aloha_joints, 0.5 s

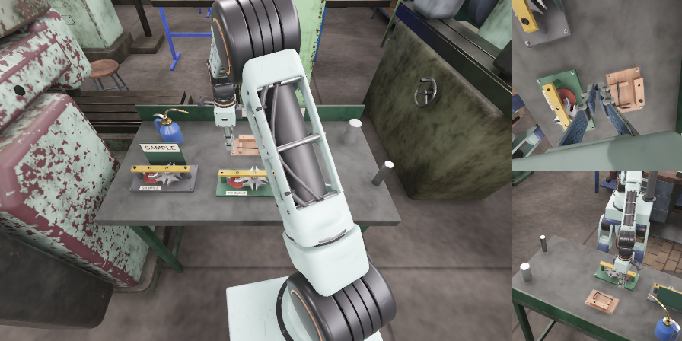R joints -16 43 -7 85 6 52 -74, 591 113 97, 1 1 -100, 99 -16 1, 8. Torso joints 409. Base. Camera -6 122 679, 61 -11 -78, -17 -98 0
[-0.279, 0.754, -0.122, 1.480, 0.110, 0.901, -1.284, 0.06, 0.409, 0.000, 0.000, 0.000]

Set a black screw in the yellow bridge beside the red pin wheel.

[-0.198, 0.642, 0.072, 1.650, -0.056, 0.847, -1.999, 0.00, 0.408, 0.000, 0.000, 0.000]
